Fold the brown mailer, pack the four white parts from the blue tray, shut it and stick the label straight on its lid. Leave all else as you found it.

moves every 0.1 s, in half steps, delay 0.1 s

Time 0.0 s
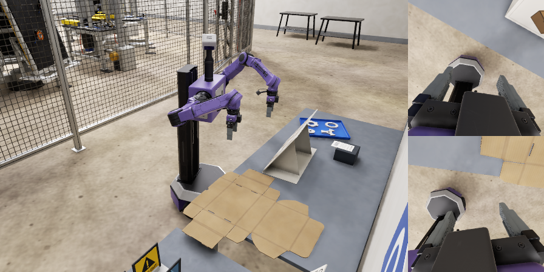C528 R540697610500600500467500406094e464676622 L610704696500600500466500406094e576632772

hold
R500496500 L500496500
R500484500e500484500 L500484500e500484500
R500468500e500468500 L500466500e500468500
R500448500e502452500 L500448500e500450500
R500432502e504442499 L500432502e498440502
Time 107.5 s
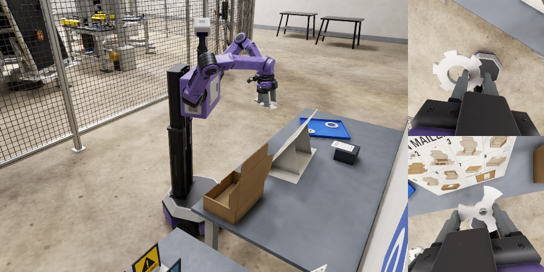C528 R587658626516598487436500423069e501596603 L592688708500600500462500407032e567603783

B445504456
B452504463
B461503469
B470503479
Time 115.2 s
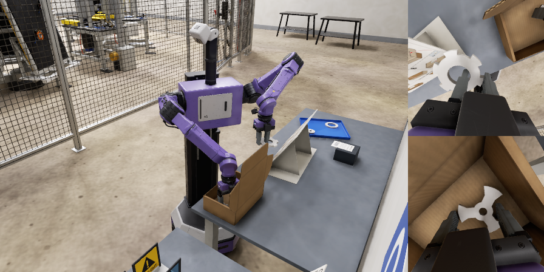C528 R532739511508598481407500462080e465637551 L574688571500600500403500474031e618603636

R500440500
R500412500e475456509
R500382500e468444514
R494362503502502500500e459434519
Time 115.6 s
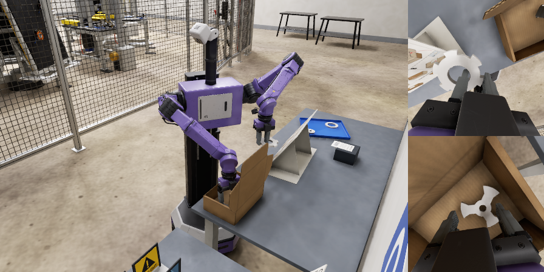C528 R532730511508598480407500462080e462631552 L574688571500600500403500474031e618603636

R485350508502506500500e456424527
R468348516502510500500e445418535 L484508484500498500500
R451352524500516500500e436416542 L455526454500494500500
R435358532500522500497e427418551 L427546424500490500500
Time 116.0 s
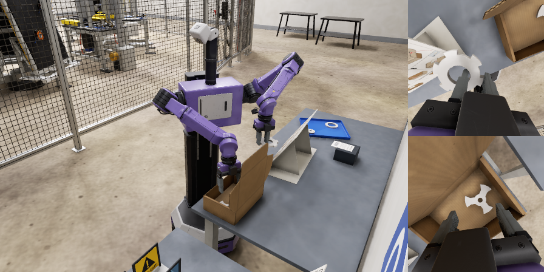C528 R530711512508598481407500464080e457622555 L574688570500600500403500474031e617603635

R425364537500526500500e422422557 L405564403500486500500
R419368538502528500497e420428562 L399574392500486500500
R416368540502528502500e421436565 L399578386498486502500
R418368542502528502500 L406580379498490502500
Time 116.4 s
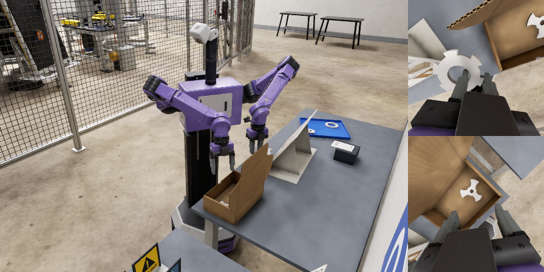C528 R520690517506598479403501475076e445610563 L563696558501600501405501468032e607605619

R418366542502528502500 L415580372496492501500
R431388536502524500500 L424586371
R453424524 L429594378
L433612407498498500500e419614423
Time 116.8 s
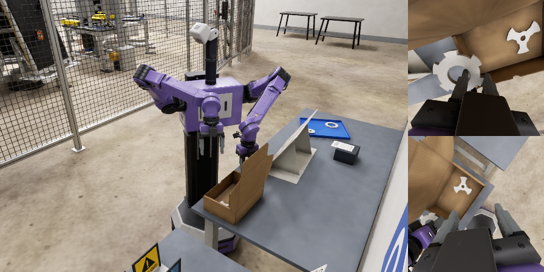C528 R508671523503598479401501489076e434601574 L550708540500600501407501463031e592615601

L436630450e433606441
L448632483
L466614502
L481588506
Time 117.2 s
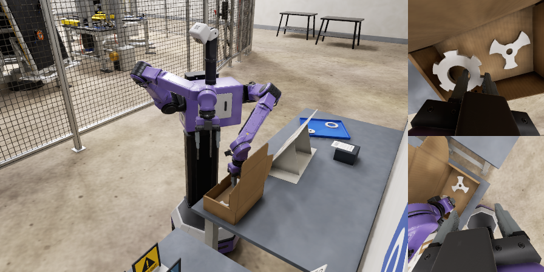C528 R505666524502598479400501493076e432600577 L540726529501600501407501463031e580632590

L494564503
L498546502
L500530500
L500520502
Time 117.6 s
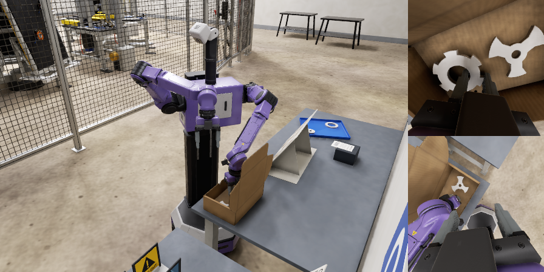C528 R505666524502598479400500493076e432600577 L538738529501600500407501463031e577638588

hold
hold
L500502500
hold
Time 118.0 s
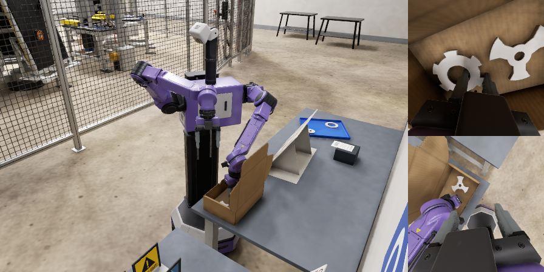C528 R505666524502598479400500493076e432600577 L538740529501600500407501463031e577640588

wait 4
R500500498
hold
hold
R500502498 L500502500500500500511
hold
hold
hold
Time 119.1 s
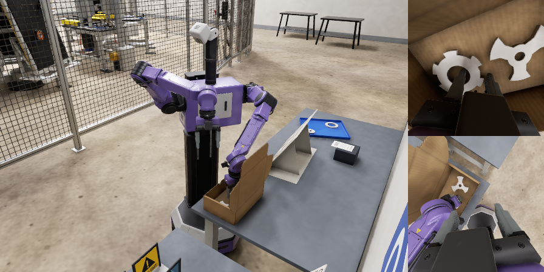C528 R505666524502598479400500493076e432600577 L538740529501600500407501463042e577640588

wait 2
L500494500
L500482500
L500464500
L500440500
L500414502e518450516
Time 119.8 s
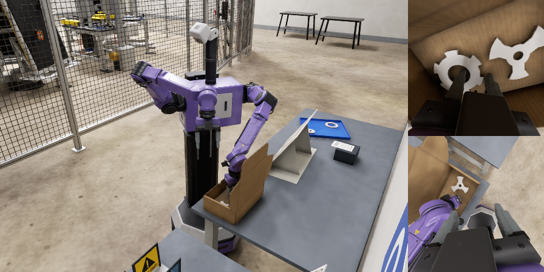C528 R505666524502598479400500493076e432600576 L538738529501600500407501463042e577638588

L502382500e521436523
L511366509498502500500e532420532
L527362524496506499500e545406546
L553378547492512499500e567400561
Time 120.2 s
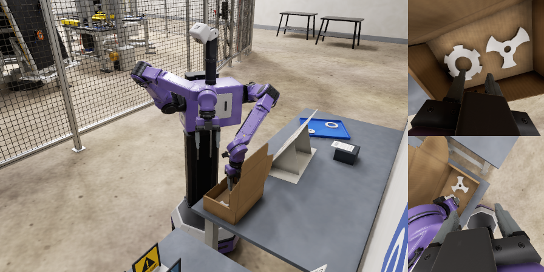C528 R505666524502598479400500493076e432600577 L538723529500600500407500463042e580630591

L578406570490518499500e587404578
L598430587486522496500e603412592
L608448598486526496500e610424603
L612454603484526496497e612436615
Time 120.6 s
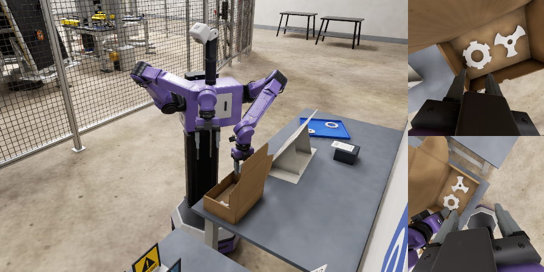C528 R505666524502598479400501493076e432600577 L547707537501600494405499470042e591615601

L612458605484526496500e611452625
L614458605484526496500e612466637
L612458605484526496500e610484647
L594466588488522497500e592498631
